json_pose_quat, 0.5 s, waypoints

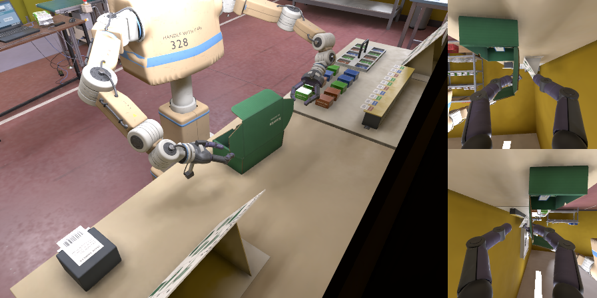R 500 -231 178, 13 90 -42, -99 14 0, 38, tips 0 -27 146, 0 27 146. L 501 211 178, 12 -89 -43, 99 14 0, 37, tips 0 27 146, 0 -27 146. Base. Camera 1033 -792 831, -53 55 -64, 72 69 -1
{"right": {"position": [0.500, -0.231, 0.178], "rotation": [0.406, -0.553, 0.637, 0.350], "gripper": 0.038, "thumb": [0.000, -0.027, 0.146], "index": [0.000, 0.027, 0.146]}, "left": {"position": [0.501, 0.211, 0.178], "rotation": [0.404, 0.557, 0.636, -0.350], "gripper": 0.037, "thumb": [0.000, 0.027, 0.146], "index": [0.000, -0.027, 0.146]}, "base": [0.000, 0.000, 0.000]}

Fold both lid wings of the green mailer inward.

{"right": {"position": [0.486, -0.177, 0.178], "rotation": [0.410, -0.545, 0.645, 0.345], "gripper": 0.022, "thumb": [0.000, -0.018, 0.146], "index": [0.000, 0.020, 0.146]}, "left": {"position": [0.497, 0.156, 0.178], "rotation": [0.399, 0.565, 0.629, -0.355], "gripper": 0.023, "thumb": [0.000, 0.019, 0.146], "index": [0.000, -0.019, 0.146]}}
